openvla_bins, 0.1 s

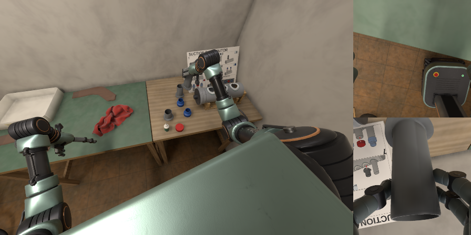R 82 -266 731, -23 -9 97, -97 7 -23, 41, tips 0 -29 145, 12 30 146, -12 29 146. L -511 153 611, -4 49 87, 91 -34 23, 126, tips 0 75 145, 12 -74 147, -12 -74 147. Base. Head -24 56. Camera 714, 0 -55 -83

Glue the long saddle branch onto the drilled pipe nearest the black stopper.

147 126 123 129 139 139 53 128 128 128 128 128 128 128 128 128 128 128 128 128 128 128 255 128 128 128 128 128 128 128 128 128 128 128 128 128 128
